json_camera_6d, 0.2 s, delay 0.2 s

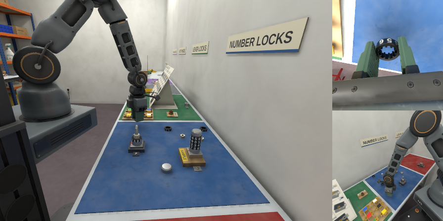R -139 34 774, -5 95 32, 58 29 -76, 34. Base. Camera 338, 5 -94 -32
{"arm": {"position": [-0.139, 0.034, 0.774], "rotation": [0.811, -0.147, 0.566, 0.583, 0.289, -0.760], "gripper": 0.034}, "base": [0.000, 0.000, 0.000]}

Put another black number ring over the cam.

{"arm": {"position": [-0.121, 0.004, 0.676], "rotation": [0.964, -0.040, 0.263, 0.262, 0.329, -0.908], "gripper": 0.000}, "base": [0.000, 0.000, 0.000]}
